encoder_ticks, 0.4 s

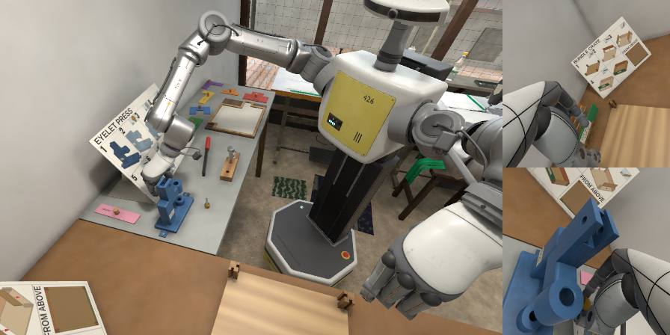R joints 99 48 -123 79 -102 23 -131, 740 -204 75, 5 -11 -99, 95 31 2, 8, tips 16 33 134, 17 67 136, 7 48 68, -11 46 60. L joints 45 86 -10 127 82 -91 50, 547 392 388, 0 0 -100, -100 0 0, 22, tips 14 -24 134, 16 -78 135, 7 -47 80, -11 -43 72. Torso joints 697. Base. Camera 786 388 712, -42 -59 -69, -85 52 7
3179,2599,649,2948,887,2314,555,8,16,33,134,17,67,136,7,48,68,-11,46,60,2559,3030,1930,3497,2981,1011,2622,22,14,-24,134,16,-78,135,7,-47,80,-11,-43,72,697,0,0,2048

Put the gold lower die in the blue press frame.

3194,2656,681,3110,676,2459,937,0,18,50,129,20,51,130,7,48,68,-12,46,60,2560,3030,1929,3497,2980,1011,2622,22,14,-24,135,16,-77,135,7,-47,80,-11,-43,72,697,0,0,2048
